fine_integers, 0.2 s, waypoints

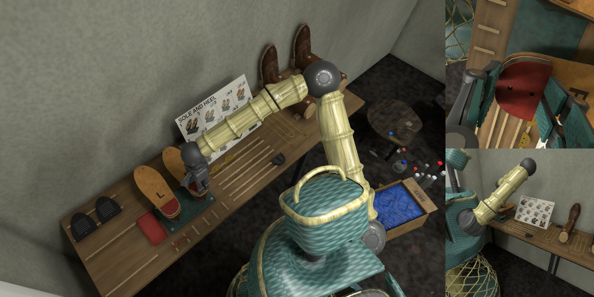R 492 209 191, 0 1 -100, 94 34 0, 52. Base. Camera -57 279 1299, 51 -17 -84, -35 -94 -3
49244,20932,19058,-18038,-25631,-63,5200,0,0,0

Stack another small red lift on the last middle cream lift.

49260,20922,18424,-18041,-25635,-71,4416,7,0,3
